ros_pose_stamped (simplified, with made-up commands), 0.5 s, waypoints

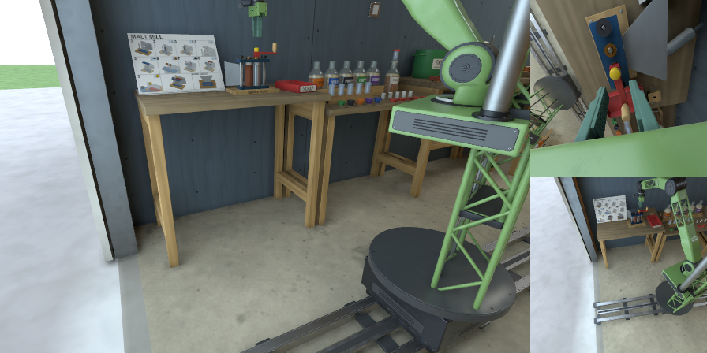R 963 38 1054, 0 0 -100, 95 -32 0, 34. Base. Camera -192 1126 1018, 65 -65 -40, -70 -71 1
pose: {position: {x: 0.9626, y: 0.0379, z: 1.0541}, orientation: {x: 0.811, y: 0.585, z: 0.002, w: 0.000}}
gripper: {position: 0.0340}
base: {forward: 0.0000, left: 0.0000, turn_left: 0.000}

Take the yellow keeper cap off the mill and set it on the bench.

pose: {position: {x: 0.9597, y: 0.0497, z: 1.0014}, orientation: {x: 0.811, y: 0.585, z: 0.003, w: 0.000}}
